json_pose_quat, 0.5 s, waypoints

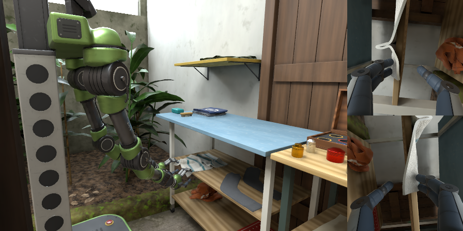R 656 46 445, 99 16 3, -3 0 100, 49, tips 0 -34 146, 12 30 146, -12 34 146. L 671 214 446, 96 -26 4, 4 -1 -100, 50, tips 0 34 146, 12 -32 147, -12 -34 147. Base. Camera -135 -959 1073, 55 82 -18, 83 -55 0
{"right": {"position": [0.656, 0.046, 0.445], "rotation": [0.465, 0.451, 0.530, 0.547], "gripper": 0.049, "thumb": [0.000, -0.034, 0.146], "index": [0.012, 0.030, 0.146], "middle": [-0.012, 0.034, 0.146]}, "left": {"position": [0.671, 0.214, 0.446], "rotation": [0.438, -0.420, 0.552, -0.571], "gripper": 0.050, "thumb": [0.000, 0.034, 0.146], "index": [0.012, -0.032, 0.147], "middle": [-0.012, -0.034, 0.147]}, "base": [0.000, 0.000, 0.000]}

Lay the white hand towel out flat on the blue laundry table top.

{"right": {"position": [0.643, 0.047, 0.451], "thumb": [0.000, -0.034, 0.145], "index": [0.012, 0.032, 0.147], "middle": [-0.012, 0.032, 0.146]}, "left": {"position": [0.656, 0.215, 0.452], "middle": [-0.012, -0.033, 0.146]}}
